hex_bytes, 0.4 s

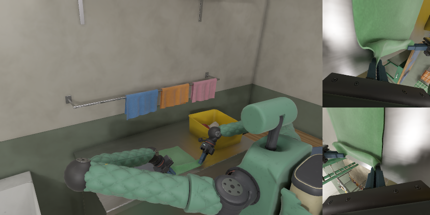R 275 924 1267, -44 76 -47, 54 65 54, 3. L 93 923 1151, 62 76 20, 71 -65 26, 4. Base. Camera 948, 1 40 92, 100 -3 0

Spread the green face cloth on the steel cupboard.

8017F77E17FF7F77F9DDF7FA7FF7E78027FB808DC6800800800
